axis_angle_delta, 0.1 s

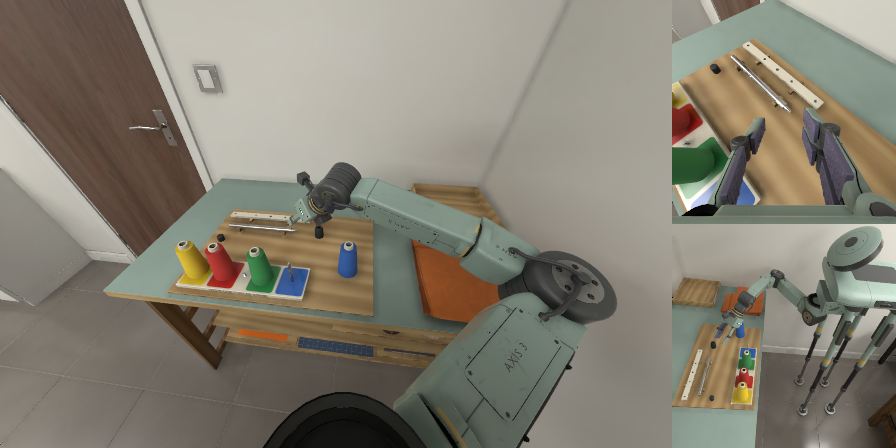R 739 151 912, 49 48 -73, 70 -71 0, 48. Base. Camera 241 7 1312, 76 7 -64, 9 -100 0

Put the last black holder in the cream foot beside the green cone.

position: 3.7 -2.4 -2.5; rotation: -0.14 -0.01 -0.99 3.5
base: 0.0 0.0 0.0
